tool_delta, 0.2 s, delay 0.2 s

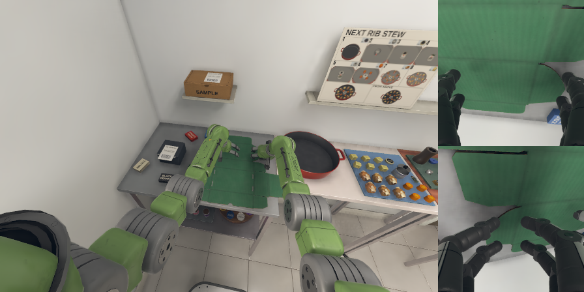R 214 720 619, -20 83 52, -97 -24 1, 26, tips 18 -21 146, 18 21 147, -18 21 147, -18 -21 147. L 33 720 647, 15 90 41, -98 8 19, 126, tips 18 74 147, 18 -74 147, -18 -74 147, -18 74 147. Base. Camera 760, 0 72 69, 100 0 0

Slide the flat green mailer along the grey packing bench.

R506499515500500500501t500500500i500500500m500500500r500500500 L505504514 B500500500
